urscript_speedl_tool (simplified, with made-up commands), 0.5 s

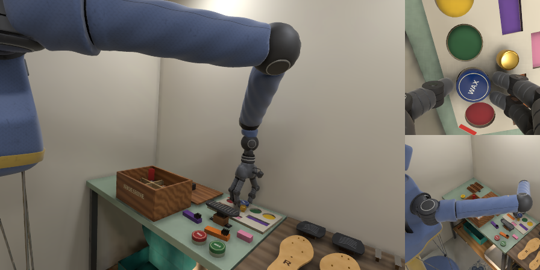R 216 386 920, 0 100 0, -85 0 -53, 53, tips 0 -39 177, 15 37 178, -15 37 178. Base. Camera 421, 1 11 99, 100 -7 0

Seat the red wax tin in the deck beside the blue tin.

speedl(in_tool([0.034, 0.085, -0.115, 0.00, -0.03, 0.02]), a=5)
rq_move(158)
set_thumb([0.000, 0.000, 0.000])
set_index([0.000, 0.000, 0.000])
set_middle([0.000, 0.000, 0.000])
set_base([0.000, 0.000, 0.000])
